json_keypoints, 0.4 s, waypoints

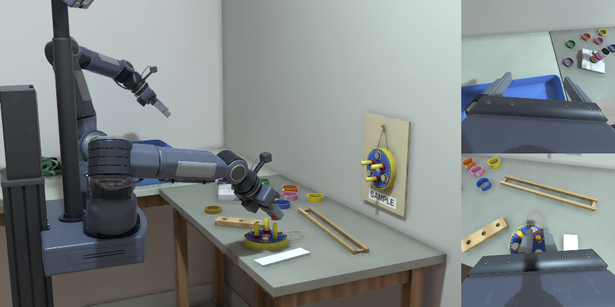R 459 -381 90, 67 28 -69, 38 -93 -1, 21. L 380 470 258, 70 -12 -71, -17 -98 0, 110. Base. Camera -171 -1765 579, 34 92 -21, 94 -35 -1
{"right": {"points": [378.6, -414.2, 172.9, 450.8, -361.9, 90.1, 466.4, -399.9, 89.8]}, "left": {"points": [296.6, 484.6, 342.9, 368.9, 406.1, 257.9, 391.7, 534.1, 258.5]}, "base": [0.0, 0.0, 0.000]}

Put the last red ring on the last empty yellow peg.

{"right": {"points": [379.3, -412.3, 171.0, 452.0, -361.2, 88.1, 466.6, -396.9, 87.8]}, "left": {"points": [297.1, 485.4, 342.9, 369.4, 406.7, 257.9, 392.2, 534.7, 258.3]}, "base": [-0.4, 0.0, 0.000]}
